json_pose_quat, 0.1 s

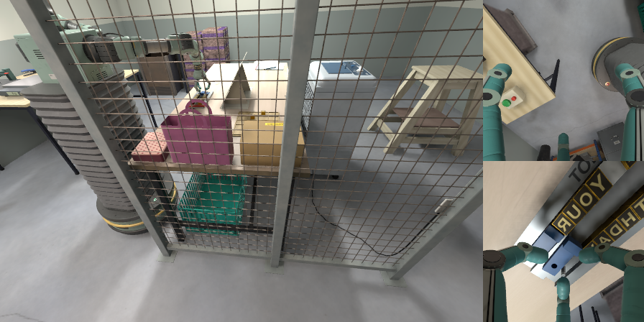R 544 -443 52, 0 0 -100, -24 97 0, 44, tips 0 -30 133, 26 15 133, -26 15 132. L 468 413 270, 0 0 -100, 0 -100 0, 142, tips 0 82 147, 71 -41 147, -71 -41 147. Base. Camera -898 -1015 579, 76 16 -63, 17 -98 -5
{"right": {"position": [0.544, -0.443, 0.052], "rotation": [0.002, 0.122, -0.993, -0.001], "gripper": 0.044, "thumb": [0.000, -0.030, 0.133], "index": [0.026, 0.015, 0.133], "middle": [-0.026, 0.015, 0.132]}, "left": {"position": [0.468, 0.413, 0.270], "rotation": [0.001, -1.000, 0.001, 0.002], "gripper": 0.142, "thumb": [0.000, 0.082, 0.147], "index": [0.071, -0.041, 0.147], "middle": [-0.071, -0.041, 0.147]}, "base": [0.000, 0.000, 0.000]}

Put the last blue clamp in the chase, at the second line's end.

{"right": {"position": [0.563, -0.440, 0.052], "rotation": [0.002, -0.092, -0.996, -0.002]}, "left": {"position": [0.468, 0.414, 0.270]}}
